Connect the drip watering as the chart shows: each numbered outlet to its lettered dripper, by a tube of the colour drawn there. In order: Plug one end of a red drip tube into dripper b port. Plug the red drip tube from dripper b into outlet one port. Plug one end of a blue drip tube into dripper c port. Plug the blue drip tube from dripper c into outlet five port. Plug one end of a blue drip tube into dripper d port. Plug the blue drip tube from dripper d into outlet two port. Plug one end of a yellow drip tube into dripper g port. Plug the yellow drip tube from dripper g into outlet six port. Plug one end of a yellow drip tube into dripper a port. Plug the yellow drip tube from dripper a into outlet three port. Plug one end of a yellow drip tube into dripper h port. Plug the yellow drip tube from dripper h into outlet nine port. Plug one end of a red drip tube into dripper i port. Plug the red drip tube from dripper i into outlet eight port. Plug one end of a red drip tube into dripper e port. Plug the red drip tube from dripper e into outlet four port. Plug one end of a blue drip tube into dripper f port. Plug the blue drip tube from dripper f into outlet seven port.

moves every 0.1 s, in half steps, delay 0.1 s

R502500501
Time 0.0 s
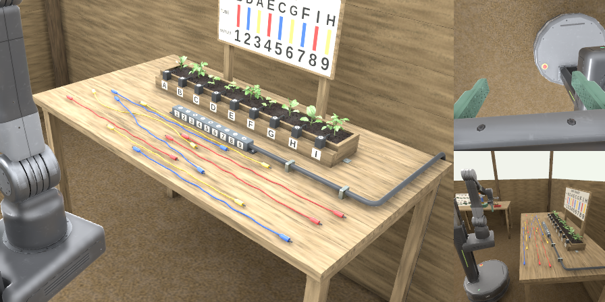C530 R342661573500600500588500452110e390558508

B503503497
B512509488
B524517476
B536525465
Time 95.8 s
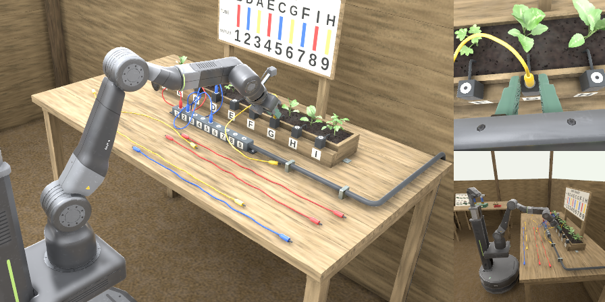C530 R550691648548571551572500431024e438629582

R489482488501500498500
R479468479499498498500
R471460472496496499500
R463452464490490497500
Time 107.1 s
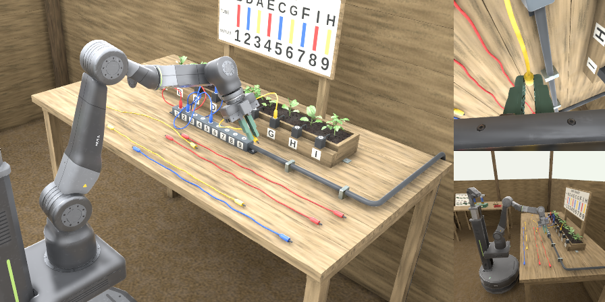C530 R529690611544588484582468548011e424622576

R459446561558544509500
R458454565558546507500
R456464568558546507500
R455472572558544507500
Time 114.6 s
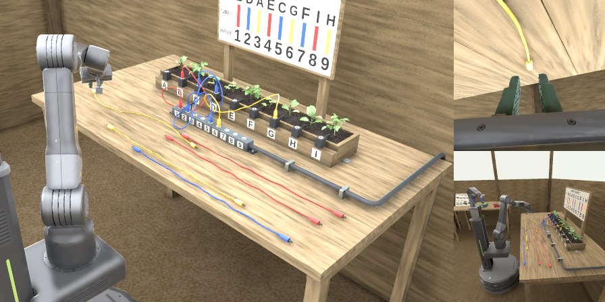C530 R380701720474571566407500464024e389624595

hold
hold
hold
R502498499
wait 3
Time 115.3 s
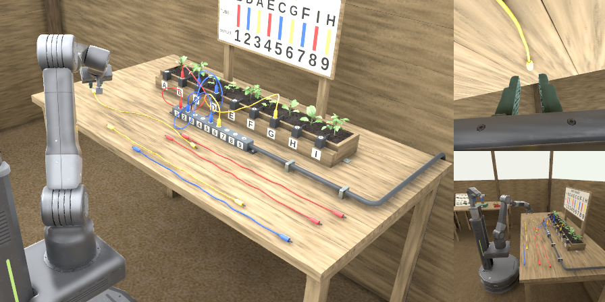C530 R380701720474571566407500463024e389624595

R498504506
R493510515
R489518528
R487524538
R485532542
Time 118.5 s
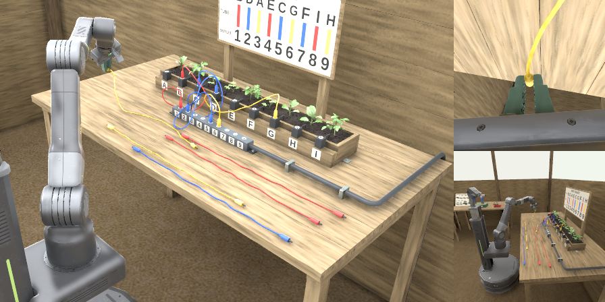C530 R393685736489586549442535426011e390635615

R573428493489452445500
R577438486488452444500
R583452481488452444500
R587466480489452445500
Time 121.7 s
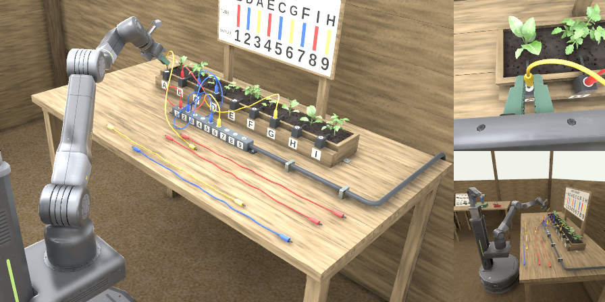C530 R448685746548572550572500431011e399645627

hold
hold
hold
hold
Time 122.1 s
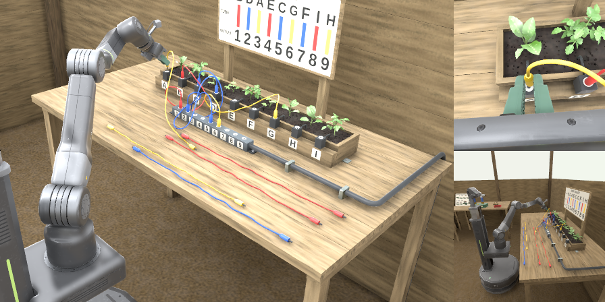C530 R448685746548572550572500431011e399645627

hold
hold
hold
hold
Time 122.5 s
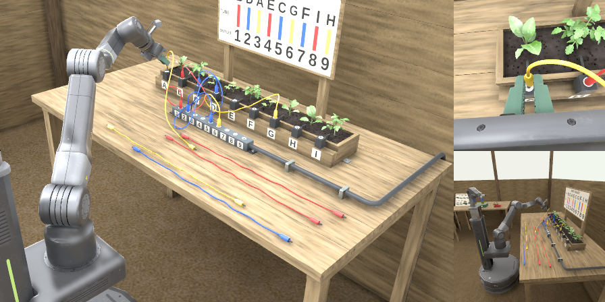C530 R448685746548572550572500431011e399645627

hold
hold
hold
hold
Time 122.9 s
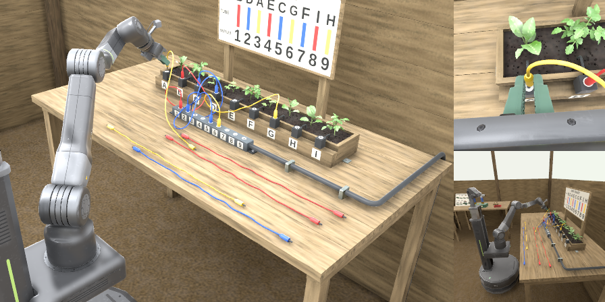C530 R448685746548572550572500431011e399645627

hold
hold
hold
hold
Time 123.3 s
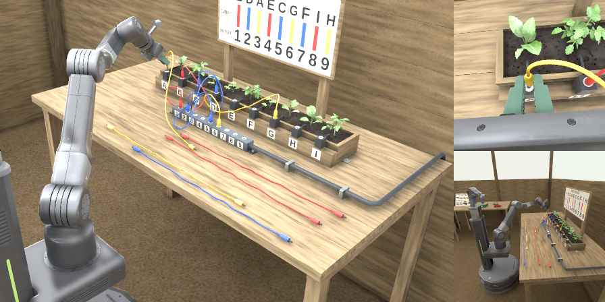C530 R448685746548572550572500431011e399645627

hold
hold
hold
hold
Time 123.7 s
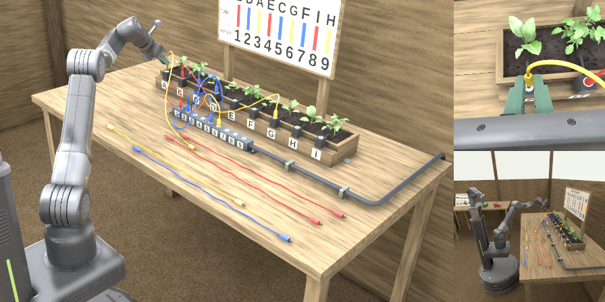C530 R448685746548572550572500431011e399645627

hold
hold
hold
hold
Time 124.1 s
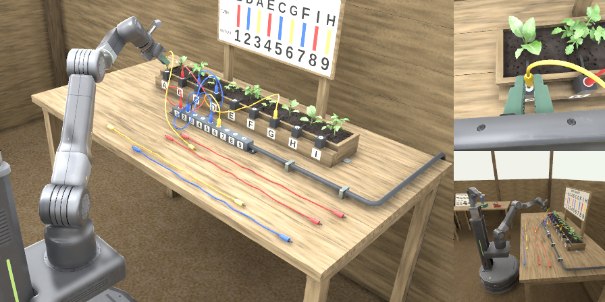C530 R448685746548572550572500431011e399645627

R498504499
R496512501
R496514499
R499512498
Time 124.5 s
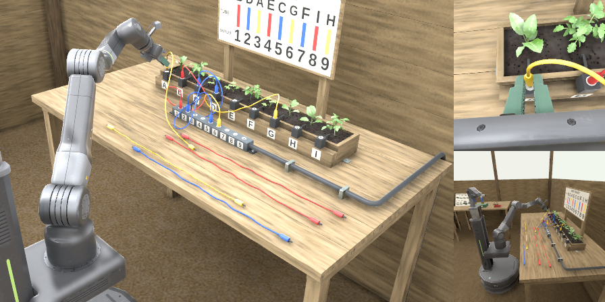C530 R447687746548572550572500431011e399646628

R501512498
R501514498
R501518498
R501522498
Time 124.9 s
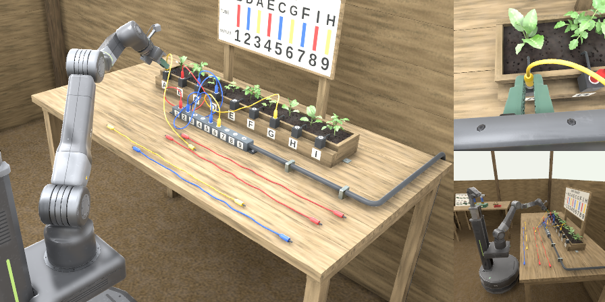C530 R447689746549571551572500431011e399645627

R501522498
R501526498
hold
R501516498
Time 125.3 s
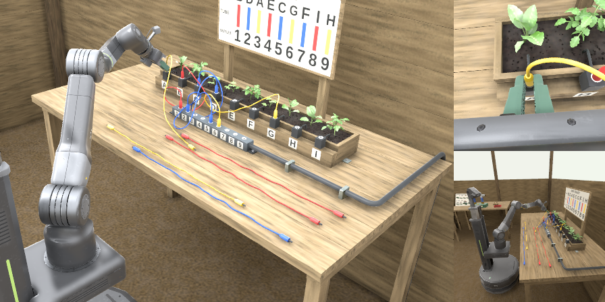C530 R447691746549570551572500431011e399645627

R501506498
R501498498
R501496498
hold
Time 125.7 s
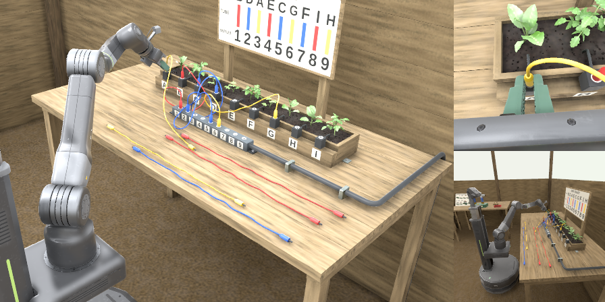C530 R447691746549572550572500431011e399646628

hold
R501494498500498500513
hold
hold
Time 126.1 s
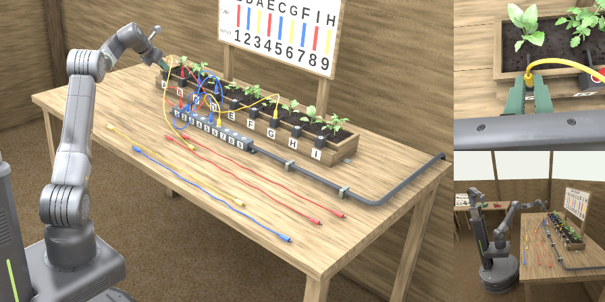C530 R447690747548572550573500431024e399646628

R499498496
R497496495
R494490492
R486478483
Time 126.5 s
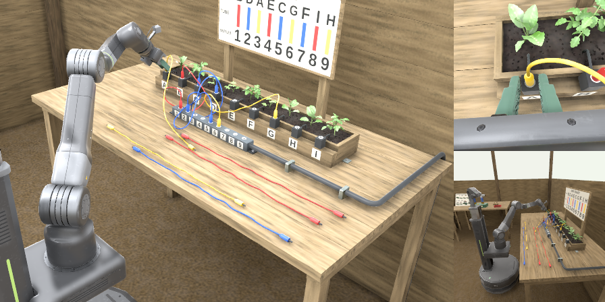C530 R446690746548572550573500431024e399645627

R479466473498500499500
R472454460494496500500
R468450447487490502500
R475452432477484501500
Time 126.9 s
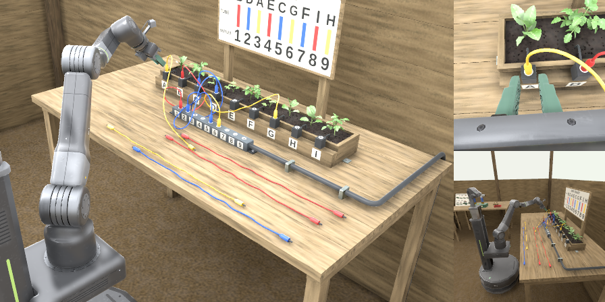C530 R441681738546574548575497434024e397639620

R485462416466480502500
R502476404457474504500
R517492394451468504500
R529504390444464504500
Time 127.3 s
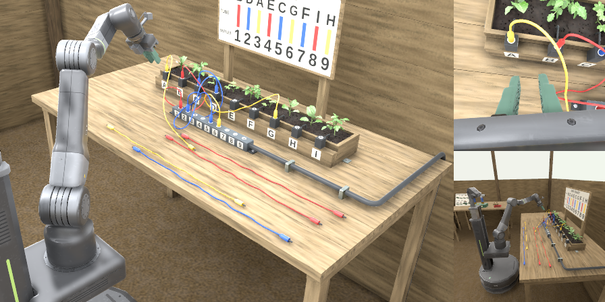C530 R441676719537587533586481452024e398632611

R536510386440462505500
R539512384438462504500
R542510381438462504500
R543508379438460504500
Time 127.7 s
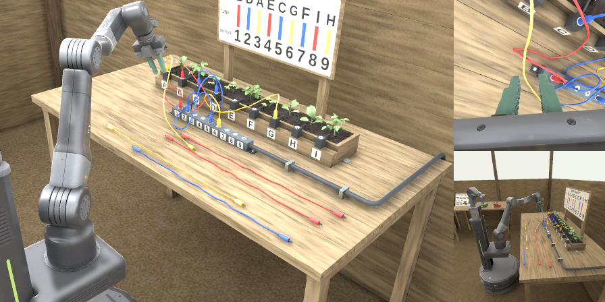C530 R450679692529596498595470494024e402630607

R545508378438460504500
R545508378438462504500
R548508376439462502500
R546514380443464504500
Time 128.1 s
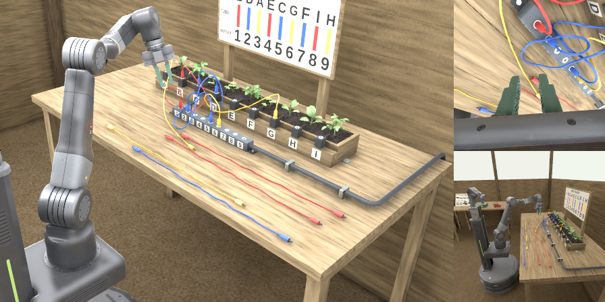C530 R458680670531590470593477529024e405628603

R545524386447468503500
R542540396453472503500
R538554407462476501500
R534562422470482502500
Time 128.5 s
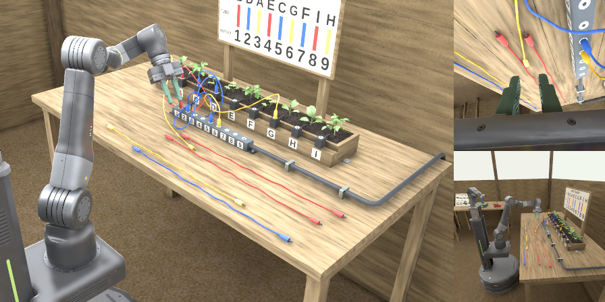C530 R467689649538577449584493553024e407626597

R524562440479486500500
R516552459487492500500
R511538472494496500500
R505522483496498501500
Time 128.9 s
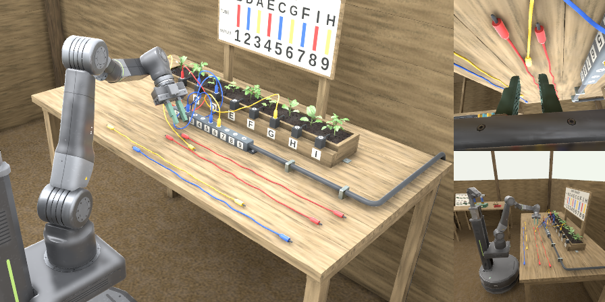C530 R471700639542571444581500559024e408626596

R502508492498498499500
hold
hold
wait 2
R498500499
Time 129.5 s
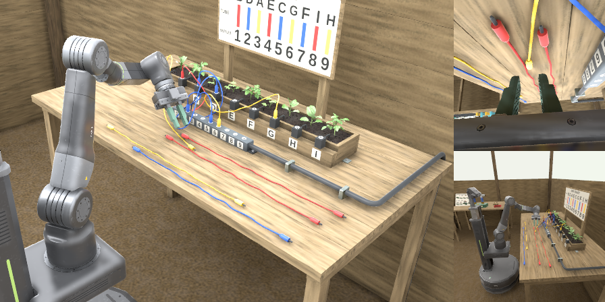C530 R472701638542571443580500560024e408626596

hold
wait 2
R505504491
R512508483
R521516471
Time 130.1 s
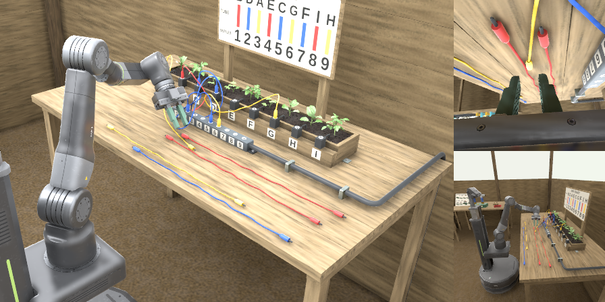C530 R472702638542571443580500560024e409625596

R527522464500502500500
R530528461
R529532461
R522530469
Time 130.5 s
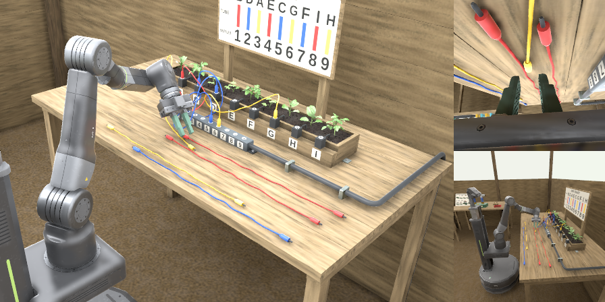C530 R478707630542571443581500559024e411625594

R515524479
R508516488
R502510492
hold
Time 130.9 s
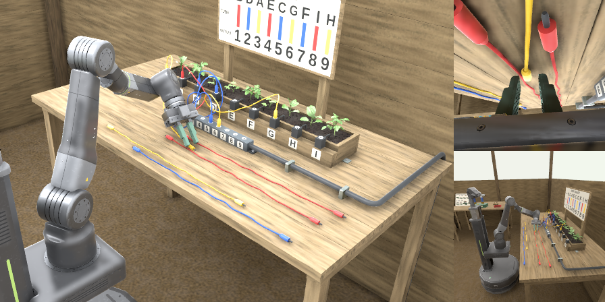C530 R481712627542571443581500559024e413625594

hold
R501498498500500500476
hold
hold
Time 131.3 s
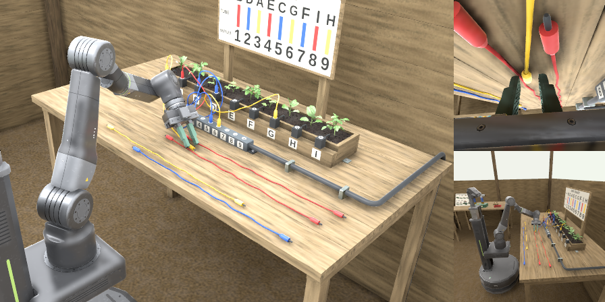C530 R481712626542571443581500559024e413625594

R498500499
hold
hold
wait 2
R500490500504502501500
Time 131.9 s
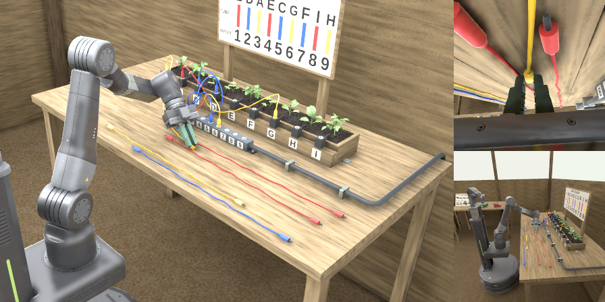C530 R481712626542570443581500559011e413626594

R499478502506504500500
R498464508515510498500
R497452516521514498500
R497438524532520497500
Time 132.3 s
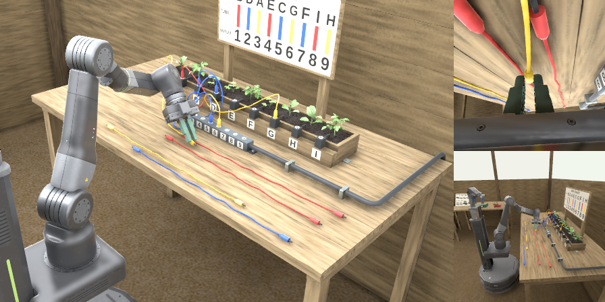C530 R481706629539576447584494554011e411624590

R496432534543528496500
R496428541553534497500
R498430548559538497500
R499434552562540496500
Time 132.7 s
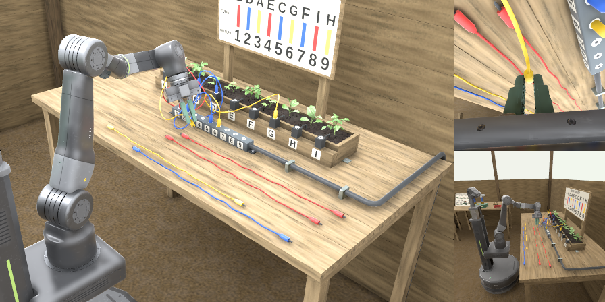C530 R480691637531590470594477527011e409621582

R497440558562540496500
R499450560562540496500
R500460563564540496500
R501470567564540494500
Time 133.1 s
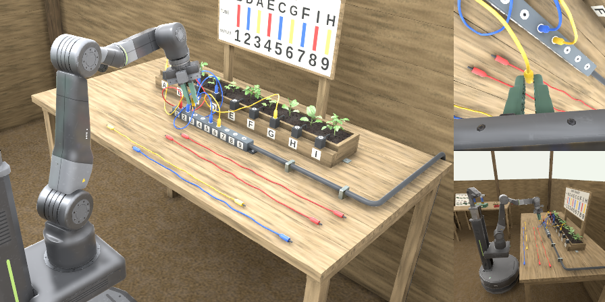C530 R480680650530595504595471485011e406619576

R502478570564540494500
R502486570562538496500
R501494565560536495500
R500510554552532495500
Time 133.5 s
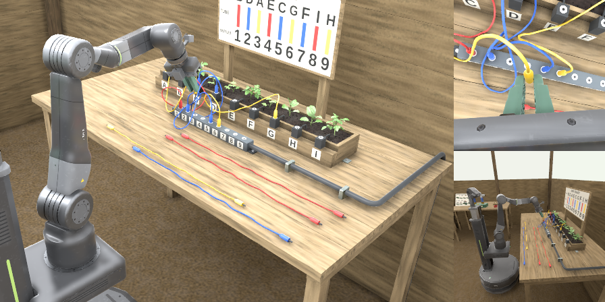C530 R481677667540583539582486445011e403617571

R500528542543528496500
R500548529534520498500
R497564516524514497500
R496570505515508498500
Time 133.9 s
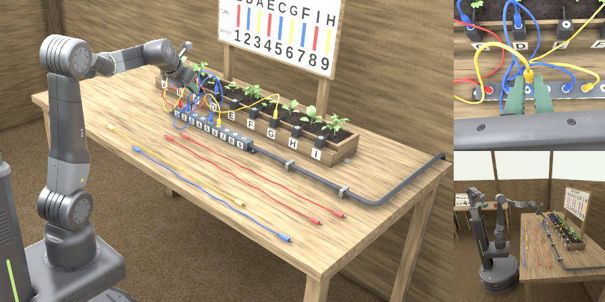C530 R481686672547573549574498432011e402617571

R494566498507504498500
R495548494502502499500
R495532496502500501500
R499516498502500501500
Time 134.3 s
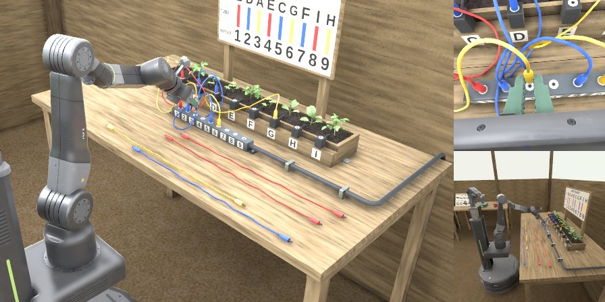C530 R480697672549571551572500431011e404618573

hold
hold
hold
hold
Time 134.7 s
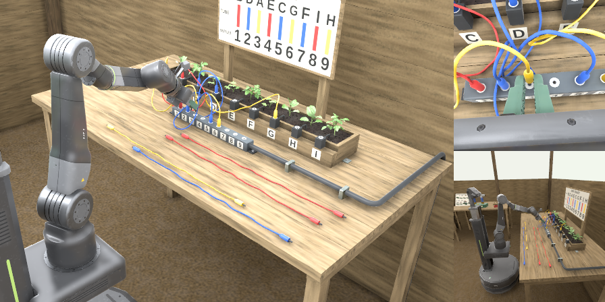C530 R480698672549571551572500431011e404618574

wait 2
R498508499
R498516501
R498518499
R499516498
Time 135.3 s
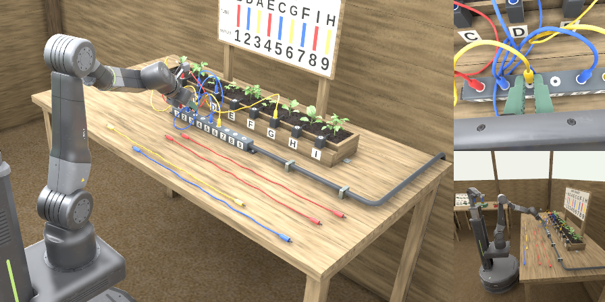C530 R480700672549571551572500431011e404618575

R501514498
R500514500
R500518500
R500522500
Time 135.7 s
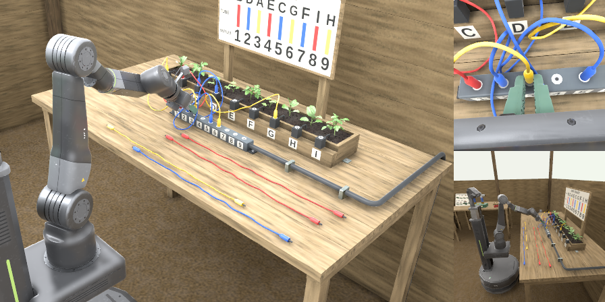C530 R480702672549570551572500431011e405618576

R501524498
R501526498
R500522500
R500518500
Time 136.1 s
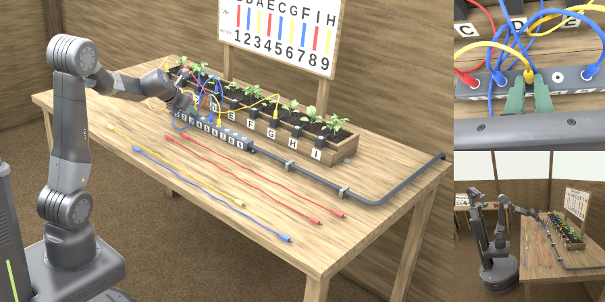C530 R480704672550569552572500431011e405619576

R501508498
R501498498
R500496500
hold
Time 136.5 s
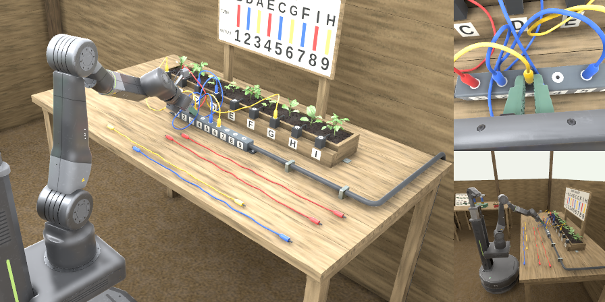C530 R480704672549571551572500431011e405619576

hold
R500496500501500498513
hold
hold
